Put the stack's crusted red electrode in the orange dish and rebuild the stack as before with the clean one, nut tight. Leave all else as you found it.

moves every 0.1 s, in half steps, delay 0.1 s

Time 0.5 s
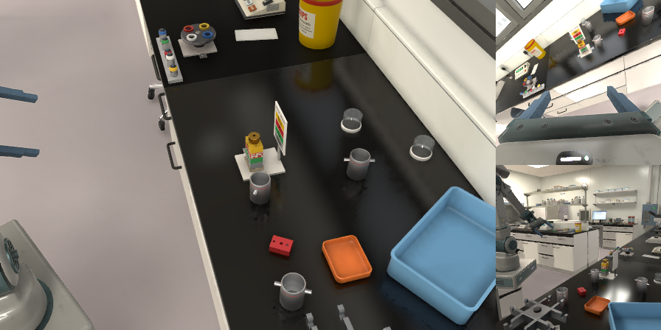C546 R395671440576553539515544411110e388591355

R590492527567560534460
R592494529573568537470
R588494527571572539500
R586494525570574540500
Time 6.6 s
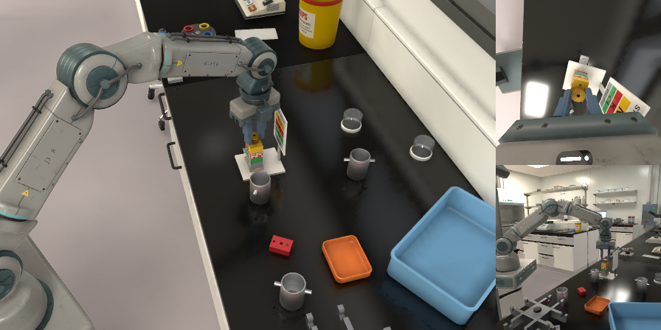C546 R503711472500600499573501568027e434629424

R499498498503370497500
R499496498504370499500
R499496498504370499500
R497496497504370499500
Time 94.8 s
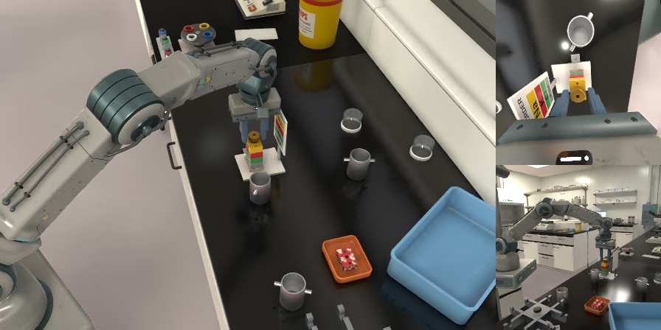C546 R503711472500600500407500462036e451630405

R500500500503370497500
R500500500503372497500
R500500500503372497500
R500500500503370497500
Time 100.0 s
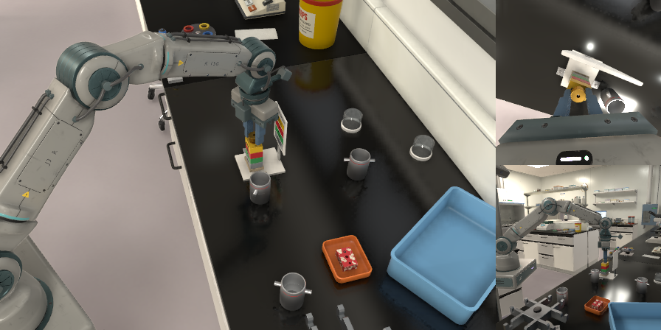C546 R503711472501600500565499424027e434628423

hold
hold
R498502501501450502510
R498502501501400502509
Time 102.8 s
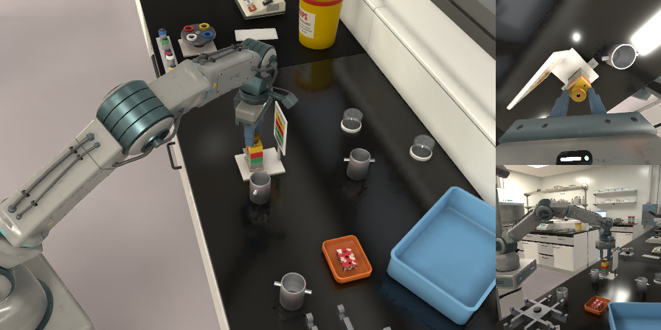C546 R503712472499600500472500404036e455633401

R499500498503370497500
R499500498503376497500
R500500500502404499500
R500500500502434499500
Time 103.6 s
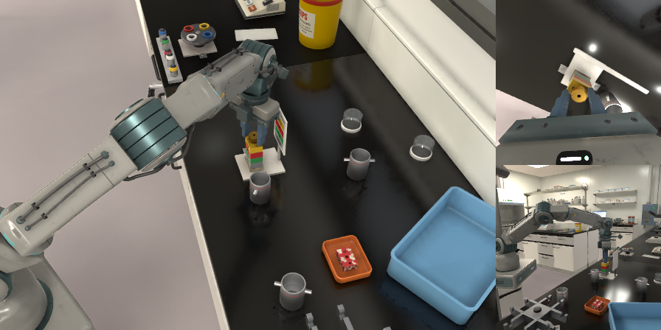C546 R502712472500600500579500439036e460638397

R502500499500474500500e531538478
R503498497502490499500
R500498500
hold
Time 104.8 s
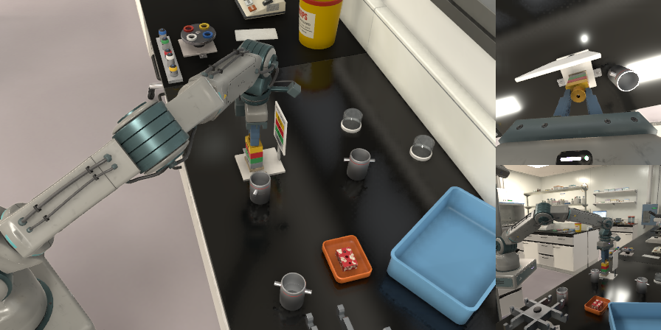C546 R503712472500600500498500400027e461639396

R500498500497630503500
R500498500497630503500
R499498498495630504500e482486519
R499498498495630504500
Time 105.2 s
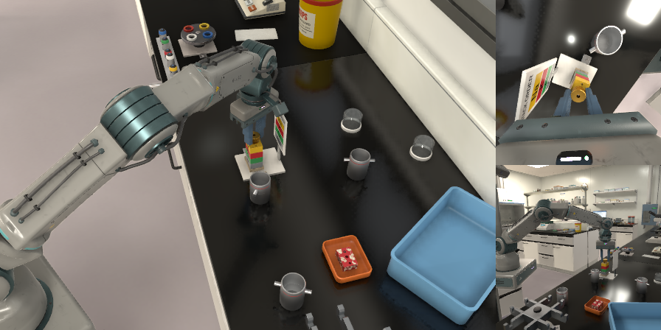C546 R503712472501600501421501439027e457634399

R499498498495630504500
R499498498495630504500
R497498500497630505500
R497498500497630505500e483494517
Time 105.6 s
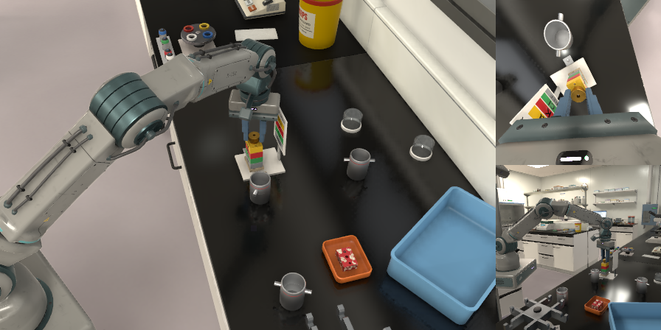C546 R503712472501600500403501524027e453631403

R497498500498630504500
R497498500500630506500
R497498500500630506500
R497498500500630506500
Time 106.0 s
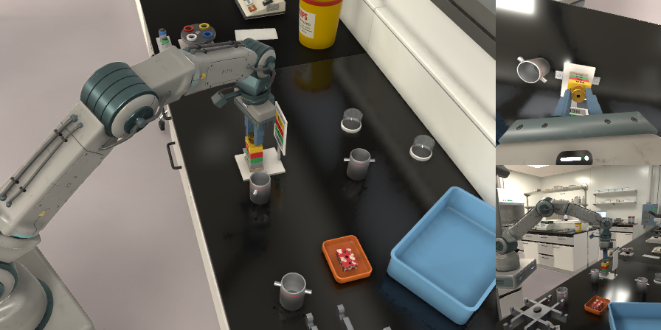C546 R503711472501600500458501591027e449629407

R497498500498630504500
R497498500500630503500
R497498500500628503500
R497498500498628504500e483500517
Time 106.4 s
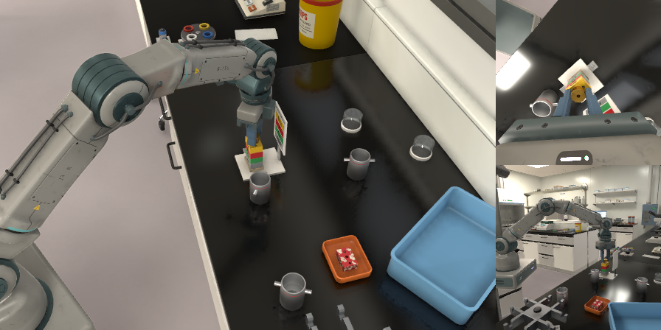C546 R503711472501600500544500590027e444628412

R497498500498630504500
R497498500498630504500
R498498501497630503500
R498498501497630503500
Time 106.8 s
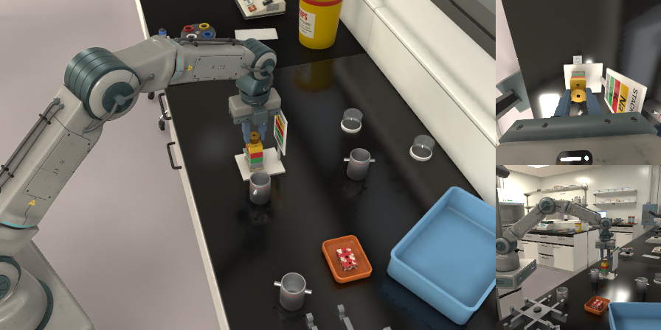C546 R503711472501600501598499522027e440627416

R498498501498624504500
R498498501498598504500
R498498501498568504500
R498498501500550503500
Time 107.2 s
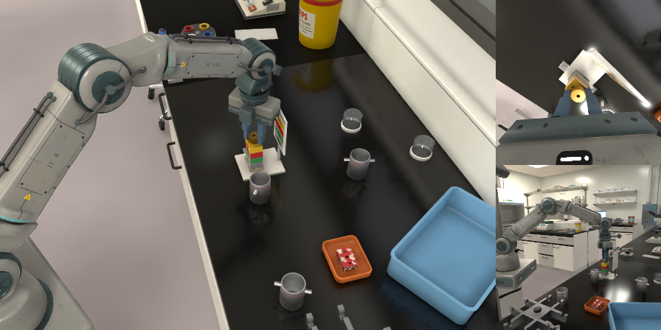C546 R503711472501600500586499449027e436628421

R498498501500546503500
R499500498500546503500e486508520
R500500500500538503500e475512532
R500498500
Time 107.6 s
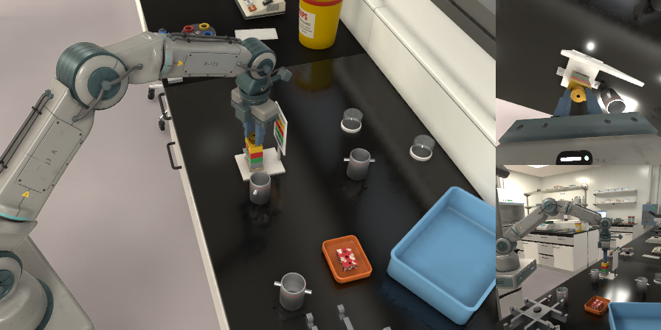C546 R503711472500600500565500424027e434629423

R498498501500506500500
hold
hold
R500500500500500500500
hold
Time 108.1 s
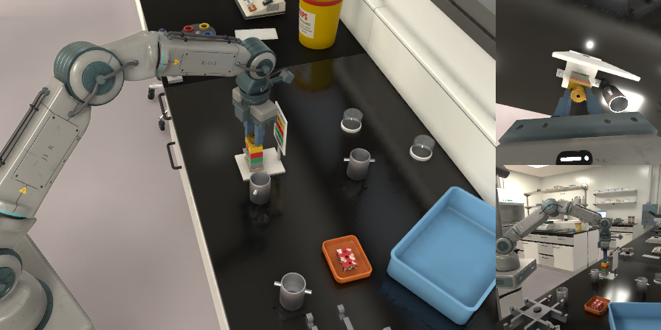C546 R503711472500600500560500420027e432630427

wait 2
R500500500500448500510
R500498500502398499509
R500498500502372499500
R500498500502372499500
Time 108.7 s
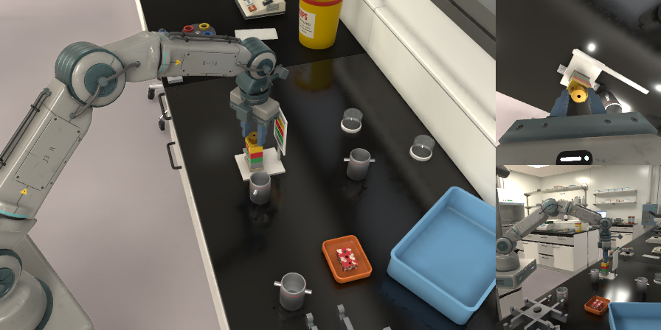C546 R503711472500600500583500444036e433629425

R500502500502370499500
R500502500502370499500
R499500498502370499500
R500498500502370499500
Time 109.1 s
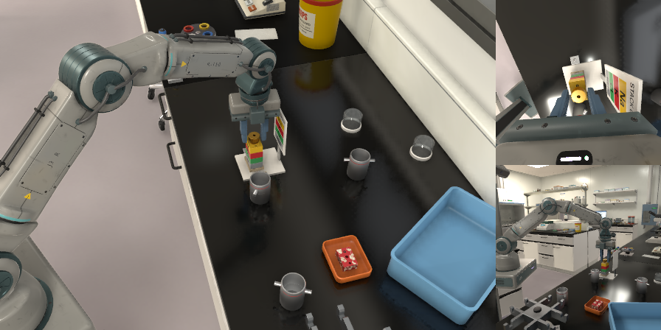C546 R503711472500600500596500529036e437628421

R500498500502370499500
R500500500502370499500
R500500500502370499500
R500500500502370499500
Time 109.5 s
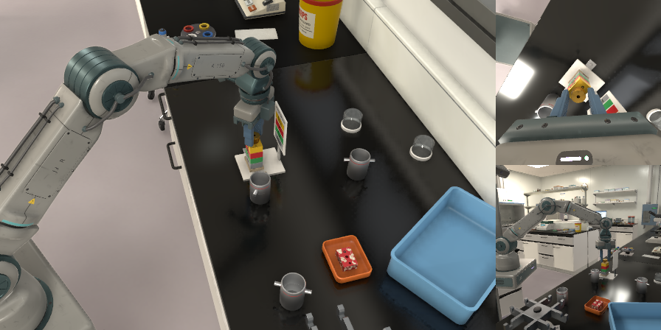C546 R503711472500600500538500593036e440627416

R500500500502370499500
R500500500502370499500
R500500500502372499500
R500500500502372499500
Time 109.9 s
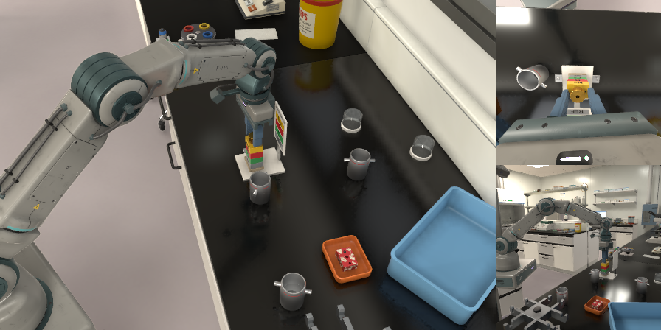C546 R503711472500600500451500587036e444628412

R500500500502370499500e526508472
R500500500503370497500
R502500499503370497500
R499500498502370499500
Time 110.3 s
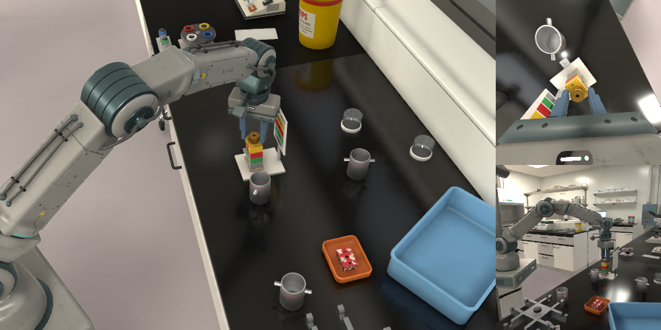C546 R503711472500600500401500517036e449629407

R499500498502370499500
R500500500502370499500
R500500500503370497500
R500500500503370497500
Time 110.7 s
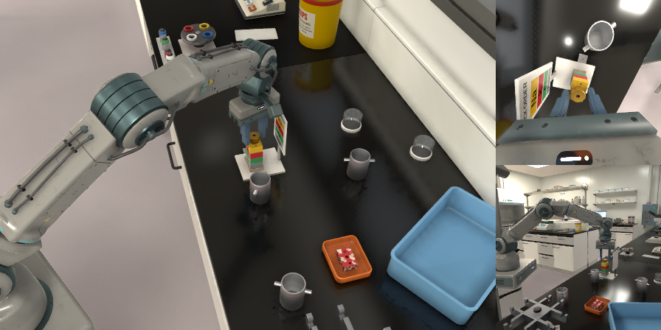C546 R503712472500600500425500434036e453631403

R500500500503372497500
R502500499503372497500
R500500500503370497500
R500500500502374499500
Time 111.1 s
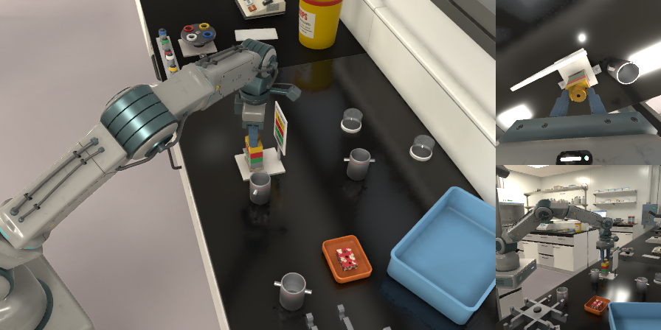C546 R503712472500600501504501400036e457634399

R500500500502402499500
R500500500502434499500
R499500498502452499500
R500500500502456499500e511510491
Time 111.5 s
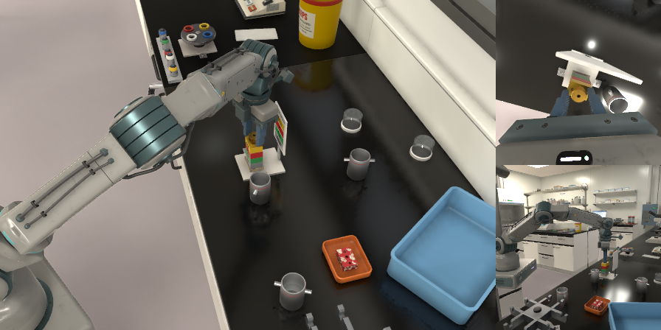C546 R503712472500600500567500426036e460637397

R498502501500456500500e515520490
R500500500500460500500e530538479
R502498499500476500500
R503498497
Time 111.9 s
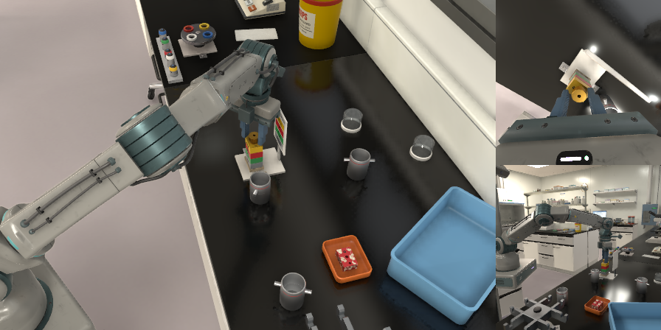C546 R502712473500600500586500449036e463641395

hold
hold
R500500500500550500464e497496500
R500500500498600501500
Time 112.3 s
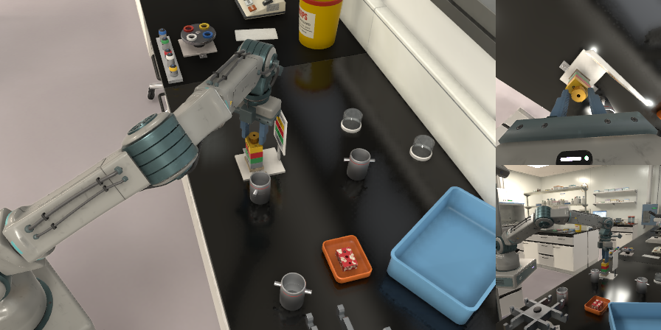C546 R503712472500600500588500452036e465643394

R498500501497628503500
R498500501497630503500
R500500500497630503500
R500500500497630503500
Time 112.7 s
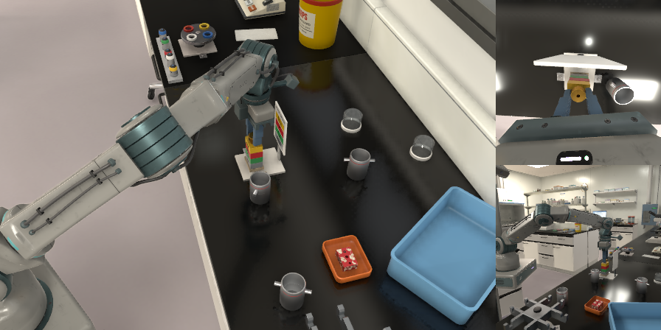C546 R503712472500600500531500405027e462639395

R500500500497630503500e483484515
R500500500497630503500
R500500500495630504500
R499500498495630504500
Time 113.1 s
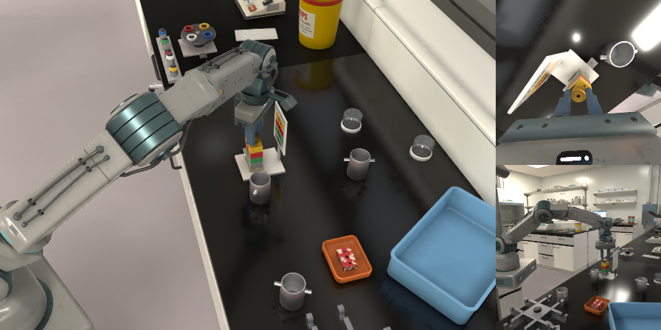C546 R503712472501600501445501416027e458635398

R497500500497630505500
R497500500497630505500
R497500500497628505500e485492519
R497500500497628505500
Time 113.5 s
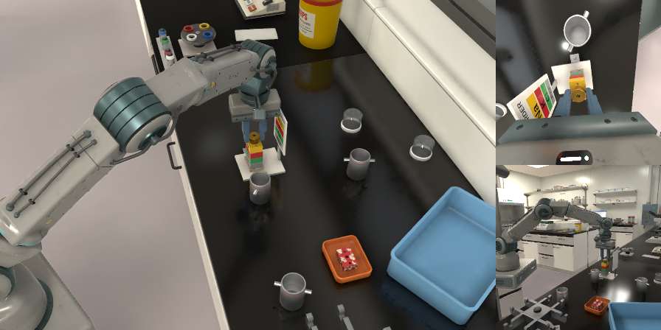C546 R503712472501600501400501490027e454631402

R497500500497630505500
R497500500498630504500
R497500500500630506500
R497500500500630506500
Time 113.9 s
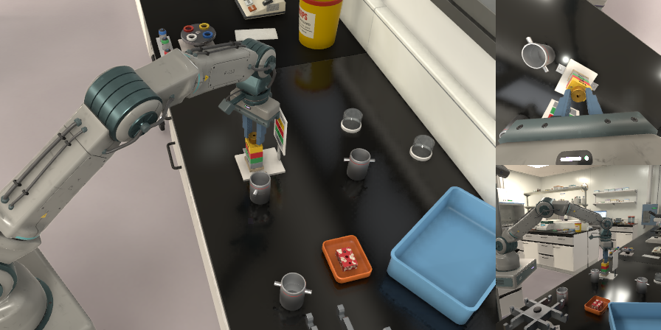C546 R503712472501600500430501571027e450629406

R497500500498630504500e485496516
R497500500498630504500
R497500500498630504500
R497500500498626504500
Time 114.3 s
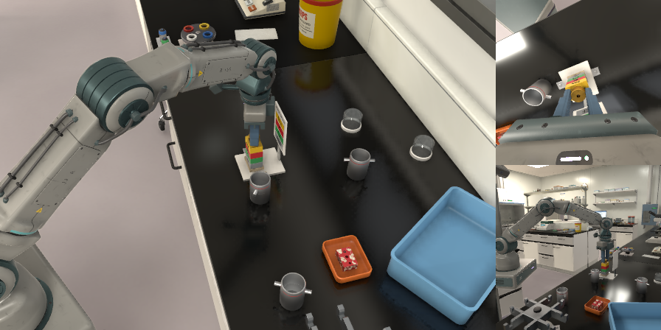C546 R503711472500600500512500599027e446628410

R497500500497612503500
R497500500497598503500
R497500500497590503500
R498500501497588503500
